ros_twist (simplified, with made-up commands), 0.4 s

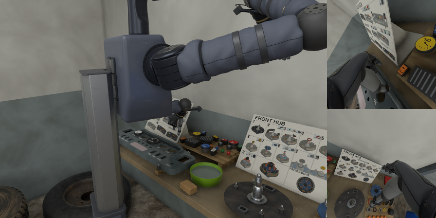R 490 -166 1438, 0 0 -100, 100 0 0, 96, tips 15 -12 123, 21 106 124, 4 106 125, -13 107 122, -28 104 102. L 390 397 983, -13 6 -99, -12 -99 -5, 44, tips 15 -7 124, 15 -87 126, 6 -44 74, -10 -40 66, -22 -39 60. Base. Camera -215 -794 1492, 39 88 -27, 91 -41 -3

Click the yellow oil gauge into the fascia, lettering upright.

right_twist: {linear: {x: 0.000, y: 0.000, z: 0.000}, angular: {x: 0.00, y: 0.00, z: 0.00}}
right_gripper: {position: 0.096}
right_thumb: {thumb_x: 0.000, thumb_y: 0.000, thumb_z: 0.000}
right_index: {index_x: 0.000, index_y: 0.000, index_z: 0.000}
right_middle: {middle_x: 0.000, middle_y: 0.000, middle_z: 0.000}
right_ring: {ring_x: 0.000, ring_y: 0.000, ring_z: 0.000}
right_little: {little_x: 0.000, little_y: 0.000, little_z: 0.000}
left_twist: {linear: {x: 0.263, y: -0.005, z: -0.001}, angular: {x: -0.02, y: 0.16, z: -0.59}}
left_gripper: {position: 0.044}
left_thumb: {thumb_x: 0.000, thumb_y: 0.000, thumb_z: 0.000}
left_index: {index_x: 0.000, index_y: 0.000, index_z: 0.000}
left_middle: {middle_x: 0.000, middle_y: 0.000, middle_z: 0.000}
left_ring: {ring_x: 0.000, ring_y: 0.000, ring_z: 0.000}
left_little: {little_x: 0.000, little_y: 0.000, little_z: 0.000}
cmd_vel: {linear: {x: 0.000, y: 0.000}, angular: {z: 0.000}}
